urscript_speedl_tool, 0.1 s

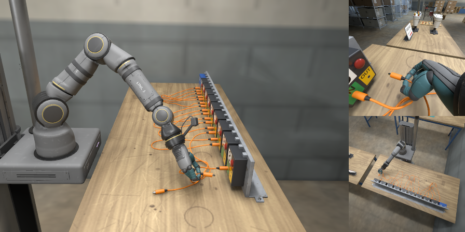R 94 511 718, 63 77 11, -9 22 -97, 0, tips 15 34 90, 15 48 92, 6 37 56. Base. Camera 1422, 1 40 92, 100 -3 0

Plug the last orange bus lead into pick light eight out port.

speedl(in_tool([0.042, -0.002, 0.091, 0.24, -0.02, -0.23]), a=5)
rq_move(254)
set_thumb([0.000, 0.000, 0.000])
set_index([0.000, 0.000, 0.000])
set_middle([0.000, 0.000, 0.000])
set_base([0.000, 0.000, 0.00])
